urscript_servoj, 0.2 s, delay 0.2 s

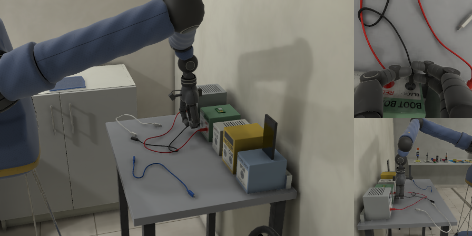R joints 113 15 -120 101 -63 13 87, 763 6 41, 6 -1 -100, 5 100 -1, 0, tips 0 -14 158, 15 5 160, -15 12 160. Torso joints 574. Camera 181 -1455 778, 31 86 -41, 94 -34 0
servoj([1.9683, 0.2687, -2.0972, 1.7680, -1.0986, 0.2340, 1.5143])
rq_move(255)
set_thumb([0.000, -0.014, 0.158])
set_index([0.015, 0.005, 0.160])
set_middle([-0.015, 0.012, 0.160])
set_torso([0.574])

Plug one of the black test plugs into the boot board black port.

servoj([1.9661, 0.2674, -2.0989, 1.7520, -1.0993, 0.2378, 1.5006])
set_thumb([0.000, -0.012, 0.157])
set_index([0.015, 0.003, 0.159])
set_middle([-0.015, 0.010, 0.159])
